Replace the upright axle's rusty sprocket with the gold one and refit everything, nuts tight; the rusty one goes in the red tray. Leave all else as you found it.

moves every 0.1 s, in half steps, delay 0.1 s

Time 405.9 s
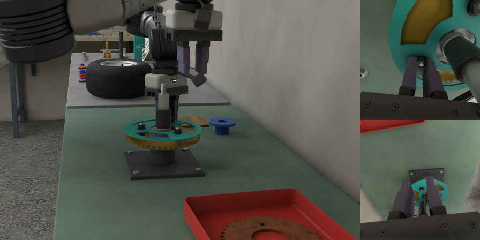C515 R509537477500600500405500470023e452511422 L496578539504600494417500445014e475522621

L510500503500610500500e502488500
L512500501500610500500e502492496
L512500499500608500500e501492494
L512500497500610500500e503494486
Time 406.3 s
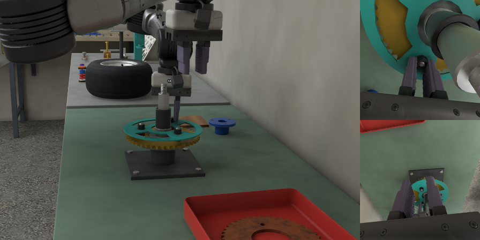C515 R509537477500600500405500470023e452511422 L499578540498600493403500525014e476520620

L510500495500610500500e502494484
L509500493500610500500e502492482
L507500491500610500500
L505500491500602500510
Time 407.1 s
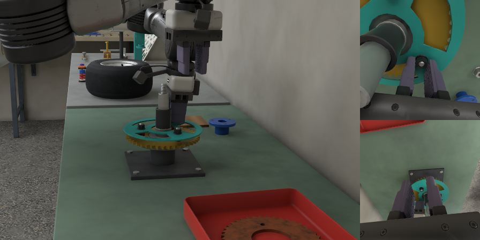C515 R509537477500600500405500470023e452511422 L501578538493600499481500598023e476519614

hold
L500500500500492500500
L498500504500452500500
L497500508500412500500e498498522
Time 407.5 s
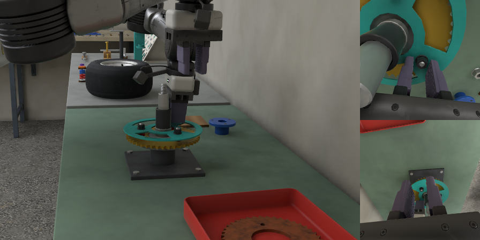C515 R509537477500600500405500470023e452511422 L501578538493600497466500594023e476520615

L493500511500394500500
L493500509500390500500
L490502505500390500500
L488500501500390500500e497504514
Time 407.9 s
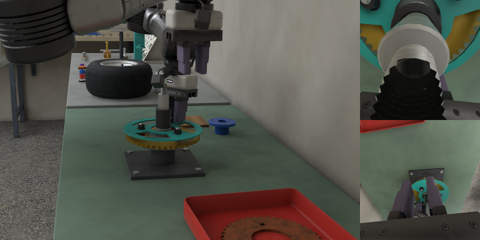C515 R509537477500600500405500470023e452511422 L499578540497600493408500539023e476521620

L490500501500390500500e499498510
L492500501500390500500
L490500497500390500500
L489498495500398500484
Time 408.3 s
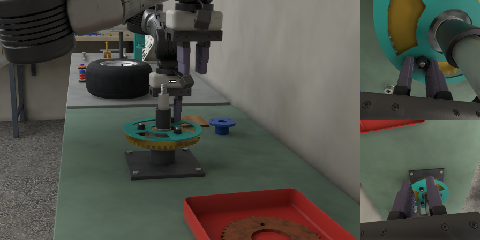C515 R509537477500600500405500470023e452511422 L497578540503600494409500458023e476521621

L494500497500436500500
hold
L500500500
L500500500500500500500
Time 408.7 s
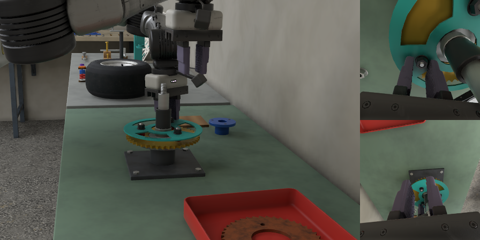C515 R509537477500600500405500470023e452511422 L496578539505600495425500434015e475522621

hold
L502500500500508500500
L504500502500546500500e500490504
L508500503500588500500
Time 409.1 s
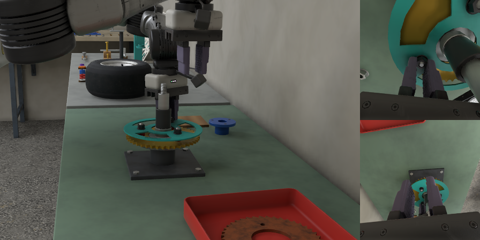C515 R509537477500600500405500470023e452511422 L496578540504600494416500446014e475522621

L510500503500606500500
L512500501500608500500
L512500499500610500500e503490490
L512500497500610500500e503490488
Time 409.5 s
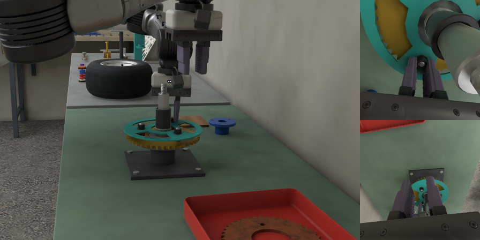C515 R509537477500600500405500470023e452511422 L499578540498600493403500525014e476520620

L509500493500610500500e502492484
L509500491500610500500
L507500491500610500500
L505500489500602500510
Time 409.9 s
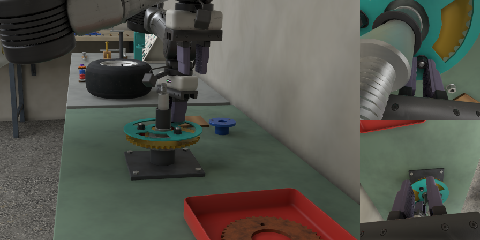C515 R509537477500600500405500470023e452511422 L501578538494600497454500589014e476519616

L501500494500562500509
L500500498500522500500
hold
L500500500500492500500
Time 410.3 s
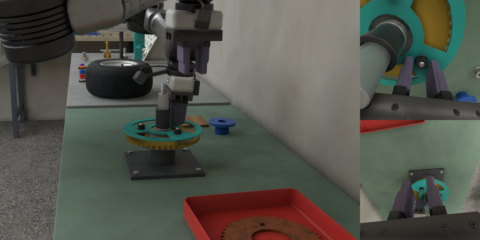C515 R509537477500600500405500470023e452511422 L501578538493600499481500598023e476519614

L498500504500452500500e499496512
L497500508500412498500
L495500511500394498500
L491500509500390500500e498504520
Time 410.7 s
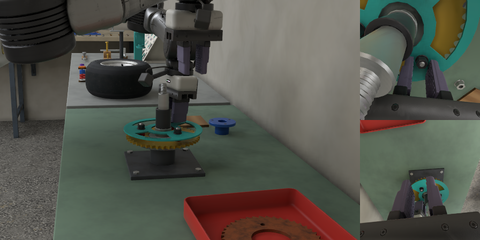C515 R509537477500600500405500470023e452511422 L500578539496600495432500573023e476520618

L490500505500390500500e498500518
L490500503500390500500e498502516
L490500501498390500500e497504514
L490500499498390500500e499504506
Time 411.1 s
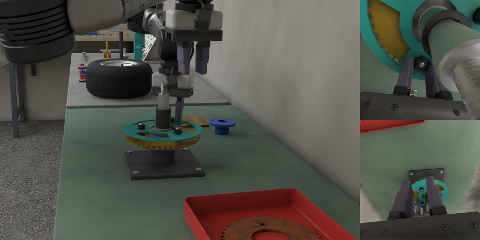C515 R509537477500600500405500470023e452511422 L498578540501600493400501498023e476520621

L490500497500390500500e500504498
L489500495500398500484
L494500497500436500500
hold
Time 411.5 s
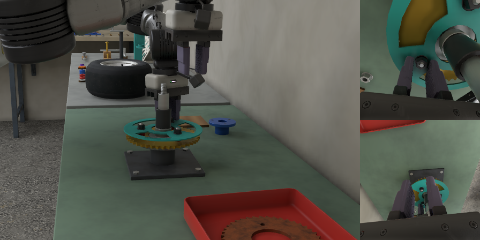C515 R509537477500600500405500470023e452511422 L496578539505600495424501435020e476521621

hold
hold
hold
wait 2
L504500502500546502500
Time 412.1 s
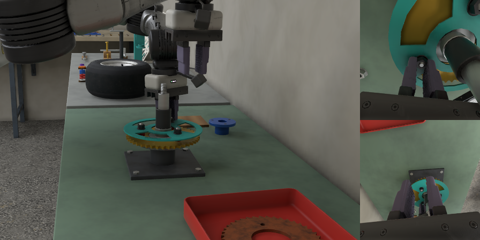C515 R509537477500600500405500470023e452511422 L496578539505600495425501434014e476521621

L509500505500592502500
L510500503500608500500
L512500501500610500500e502486498
L512500499500610500500
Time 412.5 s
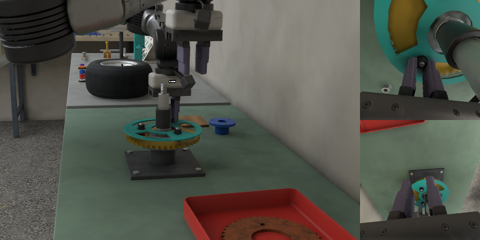C515 R509537477500600500405500470023e452511422 L498578540500600493400500494014e476520621

L512500497500608500500
L510500495500610500500
L509500493500610500500
L507500491500610500500e503494474
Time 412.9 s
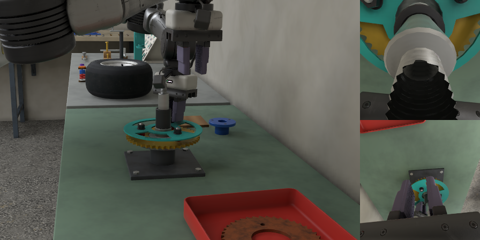C515 R509537477500600500405500470023e452511422 L500578539495600495429500570014e476520617

L505500489500602500510e503488474
L503500494500562500509
L502500498500522500500
L500500500
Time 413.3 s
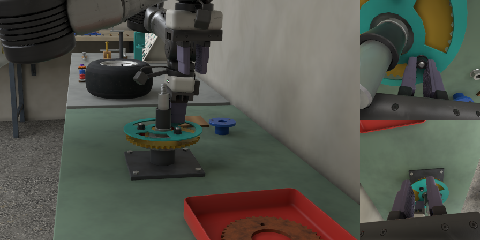C515 R509537477500600500405500470023e452511422 L501578538493600499480500598023e476518614

L498500500500492500500
L498500504500454498500
L497500508500412498500
L493500511500392500500e498502524
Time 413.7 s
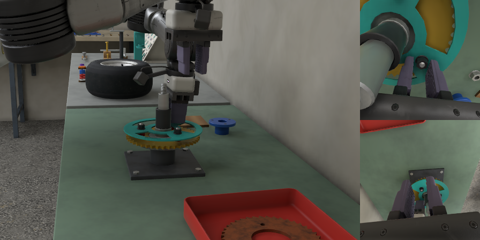C515 R509537477500600500405500470023e452511422 L501578538494600497458500591023e476519616

L491500509500390500500e498500522
L491500507500390500500e498504518
L490500503498390500500e498504516
L490500501498390500500e499506508
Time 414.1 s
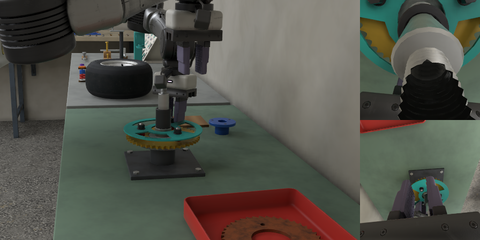C515 R509537477500600500405500470023e452511422 L499578540498600493404500530023e476520621

L488500499500390500500e498508504
L490500497500390500500e500506498
L491500495500396500484e500504496
L494500497500436500500
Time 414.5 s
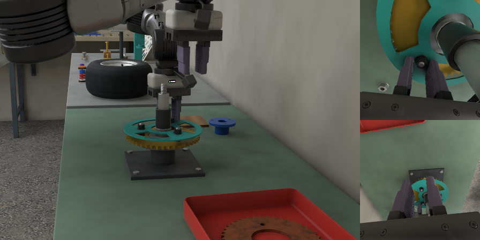C515 R509537477500600500405500470023e452511422 L497578540504600494414501449023e476521621

L498500498500478500500
hold
hold
hold
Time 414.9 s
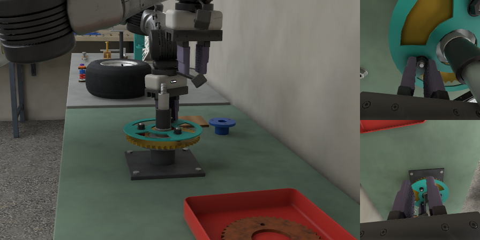C515 R509537477500600500405500470023e452511422 L496578539505600495425501434014e476521620

L500500500500508500500
L504500504500546500500
L509500505500588500500
L510500503500606500500
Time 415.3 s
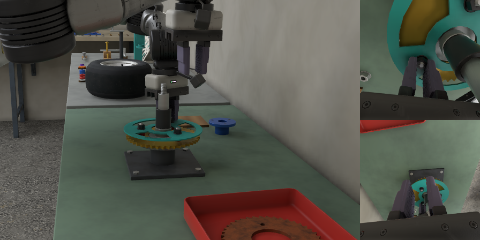C515 R509537477500600500405500470023e452511422 L497578540504600494411500454014e476521621

L512500501500610500500e502488498
L512500499500610500500
L512500497500610500500
L510500495502610500500
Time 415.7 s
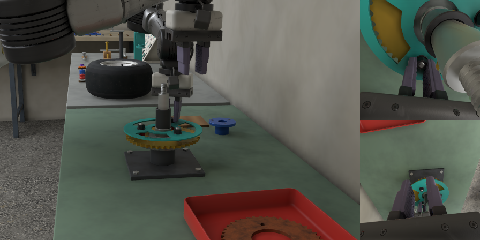C515 R509537477500600500405500470023e452511422 L499578540498600493406500535014e476520620

L509500493500610500500
L507500491500610500500e503494474
L505500491500602500510e503490474
L503500494500564500509
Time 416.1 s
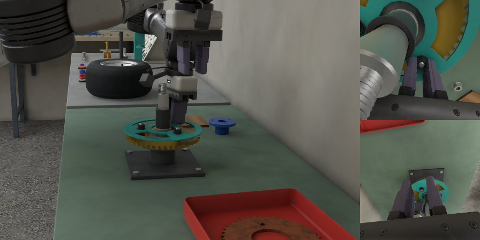C515 R509537477500600500405500470023e452511422 L501578538493600497463500593014e476519615

hold
hold
hold
hold
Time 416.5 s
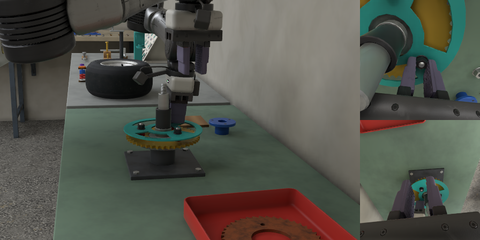C515 R509537477500600500405500470023e452511422 L501578538493600499480500598023e476518614

L498500500500492500500
L496500504500454500500
L497500508500414498500
L495500511500394500500e498500524
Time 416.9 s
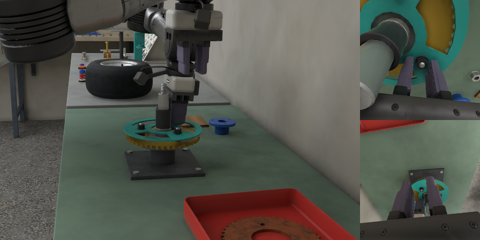C515 R509537477500600500405500470023e452511422 L501578538494600497457500590023e476519616

L491500509500390500500e498498522
L491500507500390500500e498500520
L490500503500390500500e498502516
L490500501500388500500e499504508
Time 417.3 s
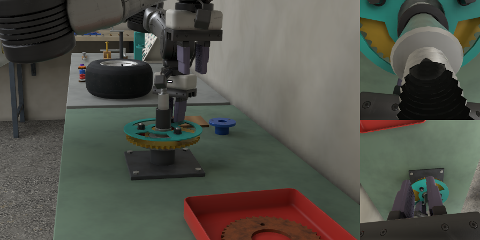C515 R509537477500600500405500470023e452511422 L499578540498600493404500530023e476519620

L488500499500390500500e499504506
L490502497500390500500e498508502
L489500495500396500484e499510494
L493500495500436500500e500504496
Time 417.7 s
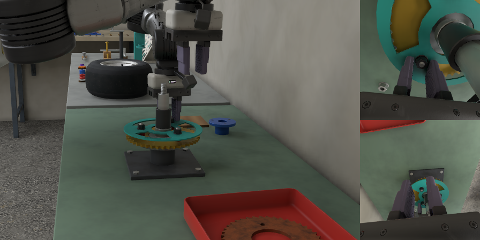C515 R509537477500600500405500470023e452511422 L496578540504600494414501449023e476521621

hold
hold
hold
hold
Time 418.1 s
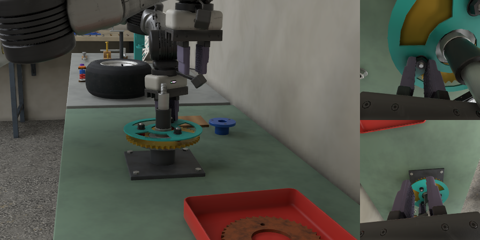C515 R509537477500600500405500470023e452511422 L496578539505600495425501434014e476521620

hold
hold
L504500504500546500500
L509500505500592500500
L510500503500608500500
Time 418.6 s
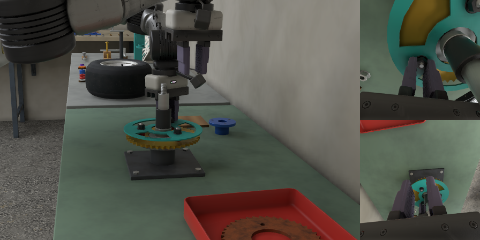C515 R509537477500600500405500470023e452511422 L497578540504600494411500454014e476521621

L512500501500610500500e502492496
L512500499500608500500e503490490
L512500497500610500500e503494486
L510500495500610500500e502494484
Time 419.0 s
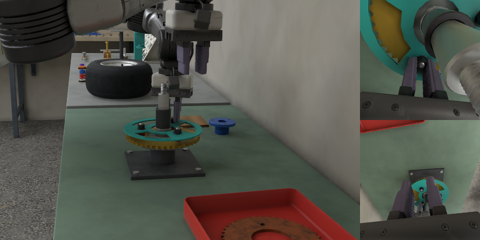C515 R509537477500600500405500470023e452511422 L499578540498600493406500535014e476519619

L509500493500610500500
L507500491500610500500
L505500491500602500510
L503498494500562500509
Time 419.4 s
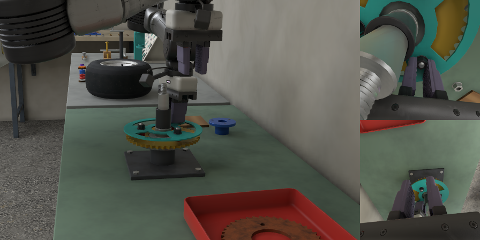C515 R509537477500600500405500470023e452511422 L501578538493600497463500593014e476519615

L502498498500522500500
hold
L500500500
hold
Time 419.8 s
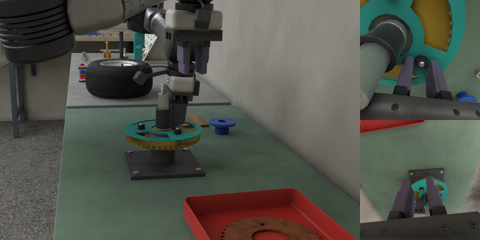C515 R509537477500600500405500470023e452511422 L501578538493600498481500598023e476519614

L498502502500492500500
L498500504500452500500e499496512
L497500508500412500500
L495500511500394500500
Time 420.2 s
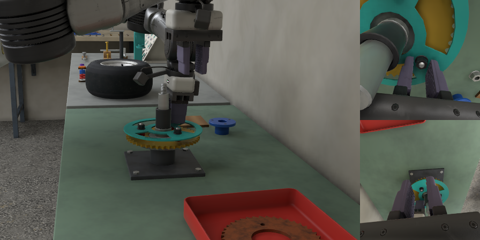C515 R509537477500600500405500470023e452511422 L501578538494600497457500590023e476519616

L491500509500390500500e498500522
L490500505500390500500e499498514
L490500503500390500500e499504510
L490500501500390500500e499504508
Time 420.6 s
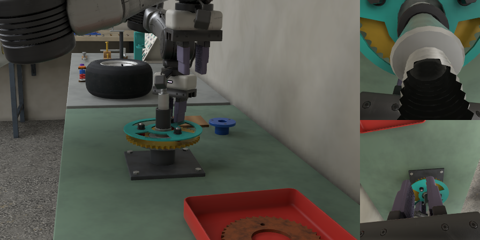C515 R509537477500600500405500470023e452511422 L499578540498600493404500530023e476519620

L488500499500390500500e499504506
L490500497500390500500e500504498
L489500495500396500484e500506496
L494500497500436500500e500506496
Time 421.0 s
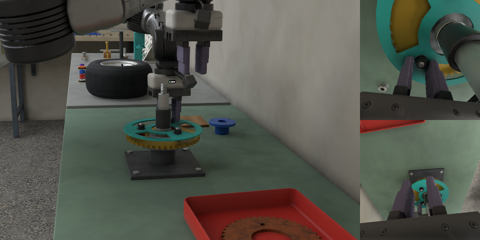C515 R509537477500600500405500470023e452511422 L497578540504600494414500449023e476520621

L498500498500478500500
hold
hold
L500500500
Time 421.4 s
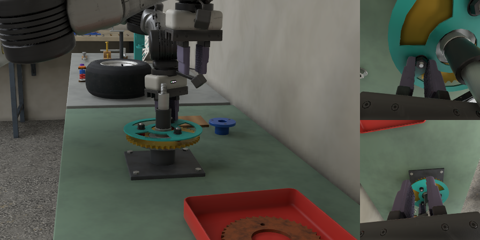C515 R509537477500600500405500470023e452511422 L496578539505600495425501434015e476521620

L500500500500508500500
L504500502500546500500
L508500503500588500500
L510500503500606500500e500492504
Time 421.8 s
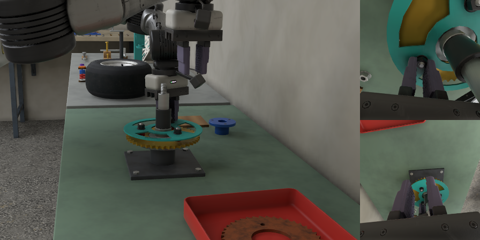C515 R509537477500600500405500470023e452511422 L497578540504600494411501454014e476520621

L512500501500610502500e502490496
L512500499500610500500e501492494
L512500497500608500500e503494486
L510500495500610500500e502494484
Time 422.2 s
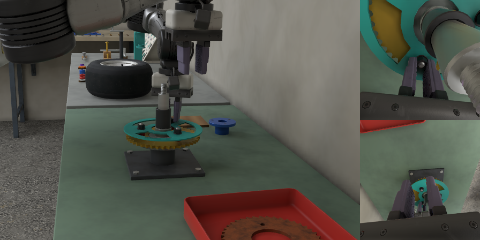C515 R509537477500600500405500470023e452511422 L499578540497600493406500535014e476519619

L509500493500610500500
L507500491500610500500
L505500489500602500510
L503500494500564500509
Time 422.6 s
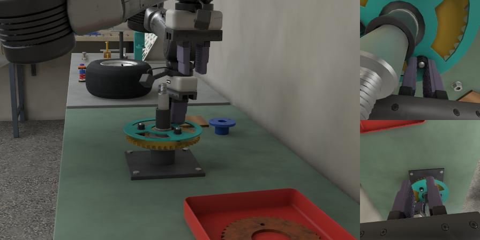C515 R509537477500600500405500470023e452511422 L501578538493600497463500593014e476519615

hold
hold
L500500500
hold
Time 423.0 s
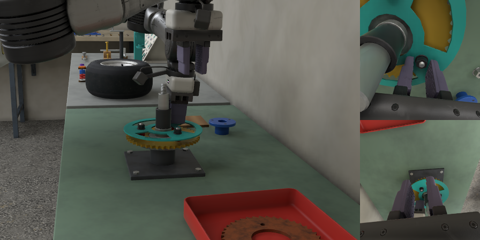C515 R509537477500600500405500470023e452511422 L501578538493600499480500598023e476519614

L498500500500494500500
L498500504500462500500e499498510
L497500508500426500500
L497500508500412500500e498496522
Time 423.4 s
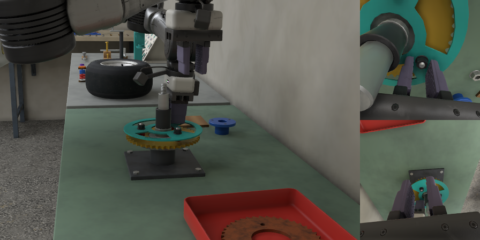C515 R509537477500600500405500470023e452511422 L501578538494600497461500592023e476519616

L495502507500410500500
L492500505500408500500
L492500505500414500484
L494500503500448500500
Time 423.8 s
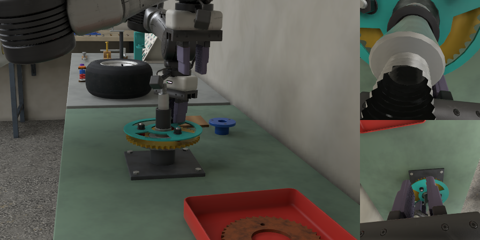C515 R509537477500600500405500470023e452511422 L499578540497600494411500546023e476519620

L498500500500482500500
hold
hold
hold
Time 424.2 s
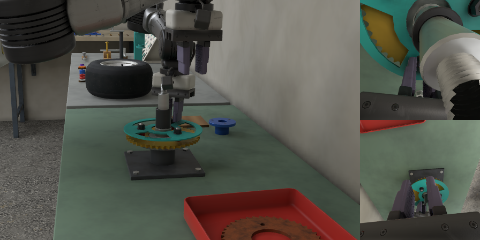C515 R509537477500600500405500470023e452511422 L499578540498600493405500532014e476519620

L502500500500508500500
L504500500500538500500
L508500497500570500500e503494486
L508500495500584500500e502492484
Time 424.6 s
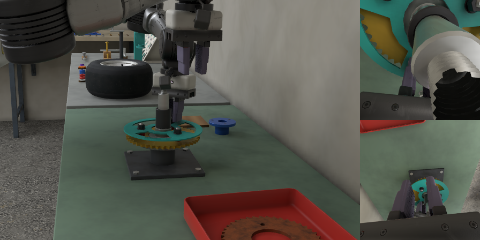C515 R509537477500600500405500470023e452511422 L499578539496600494413500550014e476519619

L508500495500582500500e502492484
L504500496500554498500e501498490
hold
hold
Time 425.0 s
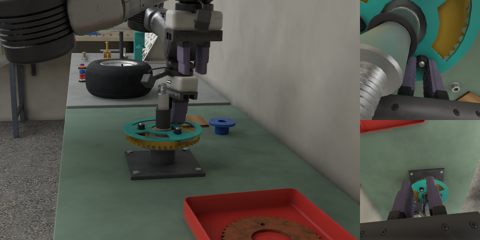C515 R509537477500600500405500470023e452511422 L501578539494600496444500583015e476518617

hold
hold
L500500500500502500510
L500500500500502500507
hold
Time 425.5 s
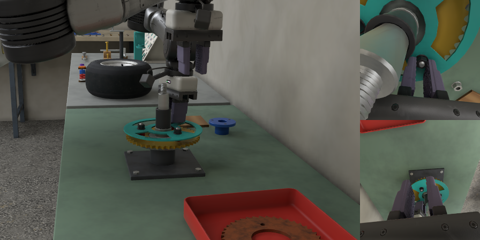C515 R509537477500600500405500470023e452511422 L501578539495600496444500583021e476518617

hold
L500498500
L500482500
L500464502500498500540
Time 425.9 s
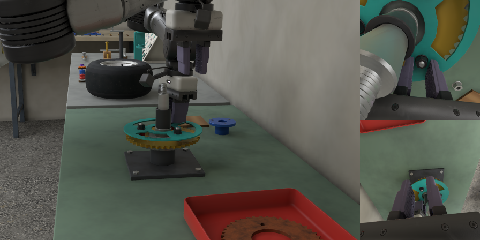C515 R509537477500600500405500470023e452511422 L500577539495600496445500584022e476518617

L510458515500486500540
L519466530500472500540
L531486549502456500540
L539504562502442500540e495492545
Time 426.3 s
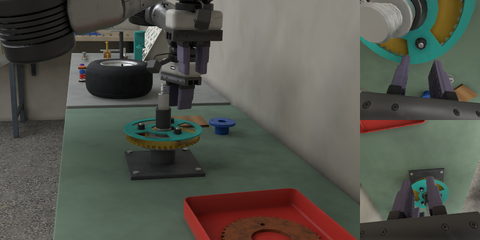C515 R509537477500600500405500470023e452511422 L505570545496600495429500570042e476514622

Re500496500 L544514572502434498540
L548514577502430498540
L550516579504426500534
L548518577504426500500
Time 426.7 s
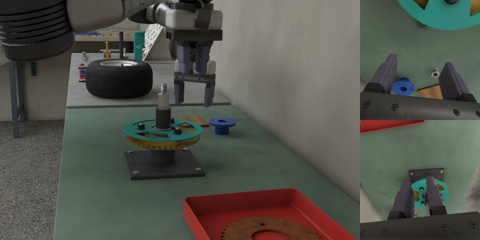C515 R509537477500600500405500470023e452511422 L515573561499600496403500524078e474514633

L546516578502428500500
L548516577502428500500
L548516579504428500500
L546516578504428500500
